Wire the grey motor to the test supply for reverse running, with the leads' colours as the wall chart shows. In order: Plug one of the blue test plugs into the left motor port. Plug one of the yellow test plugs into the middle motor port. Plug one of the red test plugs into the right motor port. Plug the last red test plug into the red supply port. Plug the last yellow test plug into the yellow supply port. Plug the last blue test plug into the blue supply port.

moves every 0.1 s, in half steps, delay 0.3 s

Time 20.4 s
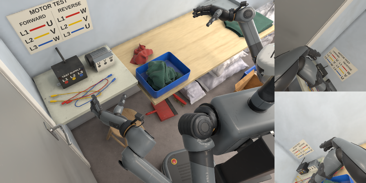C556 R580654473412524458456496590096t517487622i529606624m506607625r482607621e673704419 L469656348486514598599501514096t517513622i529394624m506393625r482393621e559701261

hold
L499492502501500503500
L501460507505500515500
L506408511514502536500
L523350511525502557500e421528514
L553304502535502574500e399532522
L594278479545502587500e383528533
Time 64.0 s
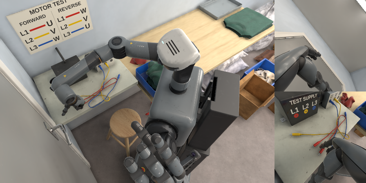C556 R403732381457588479551543574071t517487622i529605624m506544575r487540567e471666430 L501576278442441556480577560096t517513622i529394623m506393625r482393621e539707247

R436506558
R443516552
R451524541501500503500
R467528528
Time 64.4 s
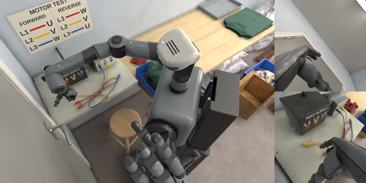C556 R389728394458588478552543574071t517487622i529605624m506544575r487540567e470665427 L501576279442441556480577560096t517513622i529394623m506393625r482393621e539707247

R483528517
R494522504
R503516493
R512508485
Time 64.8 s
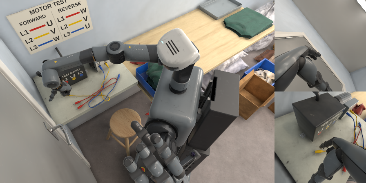C556 R381733401458588478552543574071t517487622i529605624m506544575r487540567e470668421 L501576279442441556480577560096t517513622i529394623m506393625r482393621e539707247

R518504481
R521502478
R520500478
R516494481
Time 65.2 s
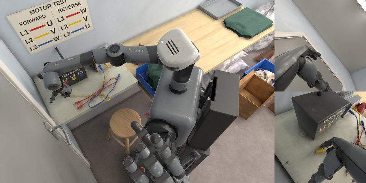C556 R381736401457588479551543574071t517487622i529605624m506544575r487540567e470669420 L501576278442441556480577560096t517513622i529394623m506393625r482393621e539707247

R514488486
R513476494
R513464499
R520456499
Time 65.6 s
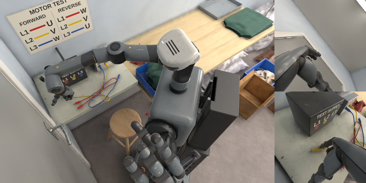C556 R385736396457588479551543574071t517487622i529605624m506544575r487540567e470669423 L501576279442441556480577560096t517513622i529394623m506393625r482393621e539707247

R525454497
R523464496
R519478497
R510490497
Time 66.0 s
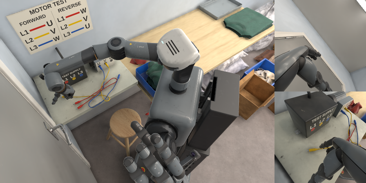C556 R388729395457588479551543574071t517487622i529605624m506544575r487540567e471665428 L501576279442441556480577560096t517513622i529394623m506393625r482393621e539707247

hold
hold
hold
hold
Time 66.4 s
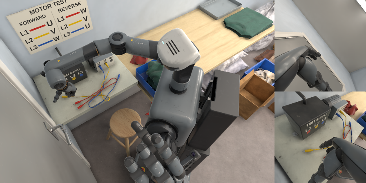C556 R392723394457588479551543574071t517487622i529605624m506544575r487540567e472662432 L501576278442441556480577560096t517513622i529394623m506393625r482393621e539707247

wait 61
Rt500503501
R504496501503494499500t500512501i500494501
R508492501506488496500t500516500i499489501
R516490502509476495500t500514496i499488500
R526492504513466494500t500512489i499488495
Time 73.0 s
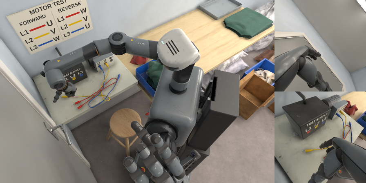C556 R392723394457588479551543575069t517489622i529605624m506544575r487540567e472662432 L501576278442441556480577560096t517513622i529394623m506393625r482393621e539707247

R536500506516460493500t500513486i499488489
R542510504518456492500t500511489i499487485
R543518504520454493500t500510494i499489489
R542522504521452496500t500509498i499490495
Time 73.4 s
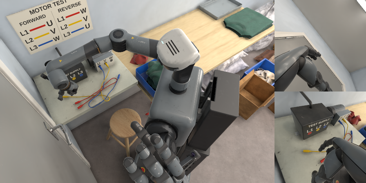C556 R397722395465591478536535587040t517509616i527587622m506544575r487540567e473659434 L501576278442441556480577560096t517513622i529394623m506393625r482393621e539707247

R541526505520452499500t500511499i499491499
R540530503519454501500t500505500i500497500
R540532503521454502500t500500499i500498499m500500499r500500499
R535534503520456504500t500494500i500498500m500499500r500499500
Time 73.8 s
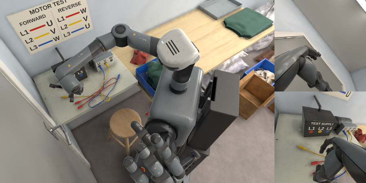C556 R407726396476595482504519598019t517522608i526572609m506544575r487540567e475656440 L501576278442441556480577560096t517513622i529394623m506393625r482393621e539707247

R529534503516462504500t500499500i500495500m500500501
R523530503512470503500t500503500m500500501
R516524502508480501500t500504500i500496500
R508516501504490501500t500504500i500498500r500501500
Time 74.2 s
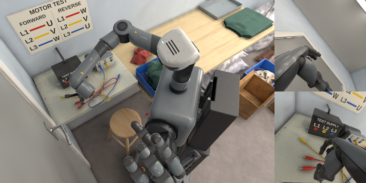C556 R415734396479597489470505595016t517523607i526568609m506544575r487540567e478654445 L501576279442441556480577560096t517513622i529394623m506393625r482393621e539707247

Rt500500499
Rt500504499i499495498m500500498r500501498
R500500500500500500500t500502500i500500501m500500499r500499500
Rt500502500i500497499r500500499
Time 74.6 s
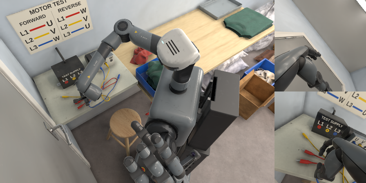C556 R418738397479597491458499591010t517527608i525564609m506544575r487540567e479654446 L501576279442441556480577560096t517513622i529394623m506393625r482393621e539707247

R501500498t500500501i500502501m500500501r500500501
R494504493500506500500i500502500
R487510489500512500500
R483520484500516500500
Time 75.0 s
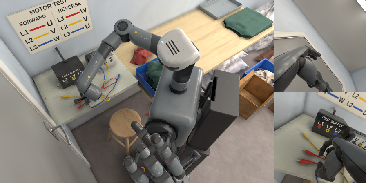C556 R418738397479597491458499591006t518530607i525561608m506544574r487540566e479654446 L501576279442441556480577560096t517513622i529394623m506393625r482393621e539707247

R481528484500516500500
R485530488500512500500
R493526495
R498518499
